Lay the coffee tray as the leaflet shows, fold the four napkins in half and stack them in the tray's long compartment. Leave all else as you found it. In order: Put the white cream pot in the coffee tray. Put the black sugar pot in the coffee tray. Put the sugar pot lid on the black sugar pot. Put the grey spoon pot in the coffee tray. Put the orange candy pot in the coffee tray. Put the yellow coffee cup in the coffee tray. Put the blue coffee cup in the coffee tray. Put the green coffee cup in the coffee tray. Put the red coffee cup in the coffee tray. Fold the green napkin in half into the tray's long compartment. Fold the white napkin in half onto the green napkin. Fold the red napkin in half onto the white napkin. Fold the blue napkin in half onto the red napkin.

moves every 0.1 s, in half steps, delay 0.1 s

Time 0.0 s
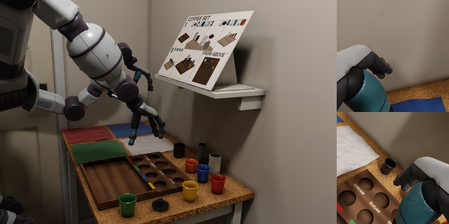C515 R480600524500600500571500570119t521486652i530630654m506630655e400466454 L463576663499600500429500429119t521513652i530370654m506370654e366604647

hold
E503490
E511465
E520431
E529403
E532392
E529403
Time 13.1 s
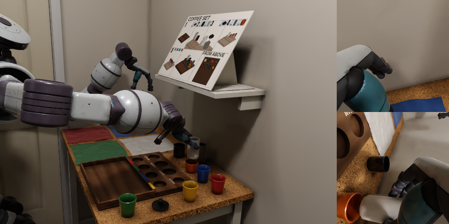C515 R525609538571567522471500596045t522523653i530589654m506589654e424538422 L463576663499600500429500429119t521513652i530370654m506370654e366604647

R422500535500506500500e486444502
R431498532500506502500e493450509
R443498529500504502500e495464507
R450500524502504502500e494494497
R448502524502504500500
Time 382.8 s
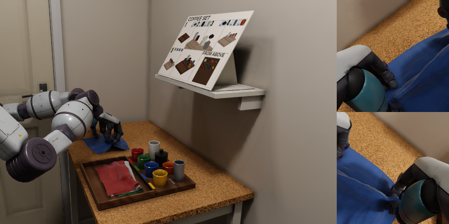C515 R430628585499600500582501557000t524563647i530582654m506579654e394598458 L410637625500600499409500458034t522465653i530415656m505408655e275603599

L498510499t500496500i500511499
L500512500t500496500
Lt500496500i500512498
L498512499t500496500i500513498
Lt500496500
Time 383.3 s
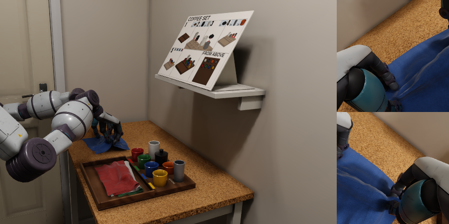C515 R430628585499600500582501557000t524563647i530582654m506579654e394598458 L411637626500600499409500458025t522460654i530420656m505408655e275603599

L497512497t500496500i500512498
Lt500496500i500507498
Lt499495500
Lt499495500
Lt500495500
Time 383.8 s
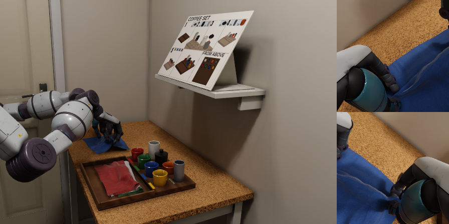C515 R430628585499600500582501557000t524563647i530582654m506579654e394598458 L411637626500600499409500457017t521453654i530423656m505408655e275603599

Lt500495500
Lt500495500
Lt500494500
Lt501493497i499509497m500503499
Lt502483493i499516495m501507498
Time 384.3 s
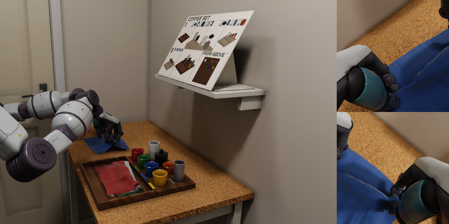C515 R430627585499600500582501557000t524563647i530582654m506578654e394598458 L410637625499600499409499458009t521447654i530426655m505409655e275603600

Lt503474487i499520492m501510497
Lt504473488i499521492m500508498
Lt504474488m500505499
hold
Lt505474488
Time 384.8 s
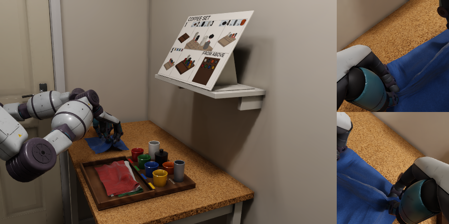C515 R430627585499600500582501557000t524563647i530582654m506578654e395598458 L410637625499600499409499458001t520444652i529427655m506419652e275603600

hold
Li500522492
L500508503
hold
L501506498
L500504497m500502500
hold
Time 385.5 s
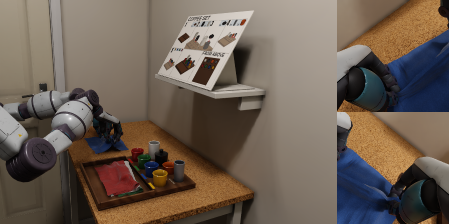C515 R430627585499600500582501557000t524563647i530582654m506578654e395598458 L410637625499600499409499458000t520444652i531428655m506419652e275603600

R500500500 L501502498
Lt505474488m500502499
L500500500
hold
L500500500t505475489
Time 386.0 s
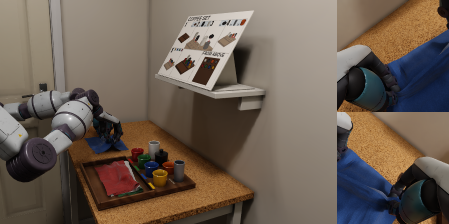C515 R430627585499600500582501557000t524563647i530582654m506578654e395598458 L410637625499600499409498458000t519443652i532428655m506419652e276603600

L500500500
L500498500
L500496500i497522491
L500496500
L500494500
L500492500
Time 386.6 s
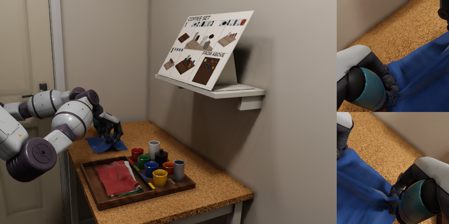C515 R430627585499600500582501557000t524563647i530582654m506578654e395598458 L410636625498600499409498458000t518442651i529427655m506418653e276603600

L500488500
L498488499
L498486499
L500484500
L500482500
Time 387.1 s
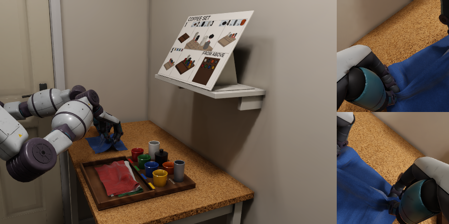C515 R430627585499600500582501557000t524563647i530582654m506578654e395598458 L410633625498600499409498458000t517442651i529427655m506417653e276602601

L500484500
L500486500
L500488500
L500490500
L500494500
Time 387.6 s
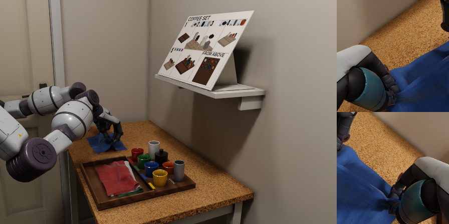C515 R430627585499600500582501557000t524563647i530582654m506578654e395598458 L410629625499600499409498458000t517442651i529427655m506417653e277602602

hold
hold
hold
R500494500 L498492499
R500484500500502500500 L498482499501502498500
R500474500 L498472499501504498500
